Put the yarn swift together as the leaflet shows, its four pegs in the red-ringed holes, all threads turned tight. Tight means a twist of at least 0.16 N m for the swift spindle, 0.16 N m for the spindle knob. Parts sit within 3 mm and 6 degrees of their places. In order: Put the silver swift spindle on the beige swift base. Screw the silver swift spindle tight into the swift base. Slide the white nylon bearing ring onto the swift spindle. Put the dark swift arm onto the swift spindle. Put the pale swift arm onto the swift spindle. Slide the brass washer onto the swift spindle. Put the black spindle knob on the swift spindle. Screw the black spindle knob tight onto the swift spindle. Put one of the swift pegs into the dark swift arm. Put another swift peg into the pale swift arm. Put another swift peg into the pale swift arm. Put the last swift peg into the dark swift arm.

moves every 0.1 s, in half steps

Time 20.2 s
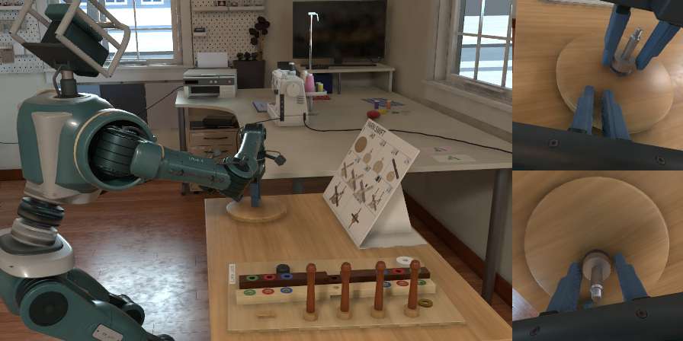C517 R496650655500600500494500400041e482605583 L485651669582552474470500405012e366638684

R500500502498390500500
R500500500498392502500
R502500500500390502500
R502500500500390502500
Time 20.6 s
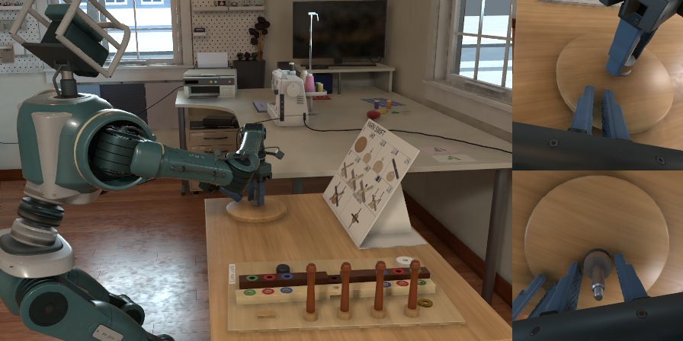C517 R496650655500600500568499427041e484603582 L485651669582552474470500405012e366638684

R500500500498390500500
R500500500498390500500
R502500500500390500500
R502500500500390502500e504494498
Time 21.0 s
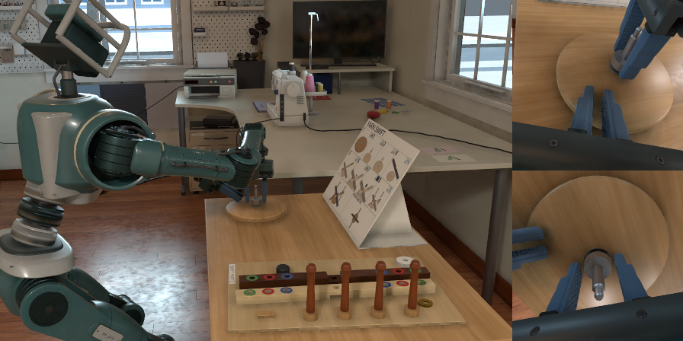C517 R496649655501600500600499499041e486599581 L485651669582552474470500405012e366638684

R500500502498390502500
R500502502498392500500
R500500500498392500500
R500500500498390502500
